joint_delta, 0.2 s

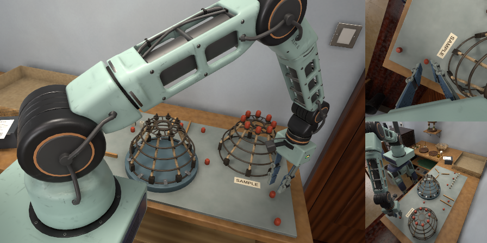R joints 51 58 3 82 -4 40 -1, 408 -429 81, -1 1 -100, 71 71 0, 29. Torso joints 424. Base. Camera -218 -219 686, 81 15 -57, 23 -97 8

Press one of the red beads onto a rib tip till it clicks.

R505515508498484483512500 B500500500
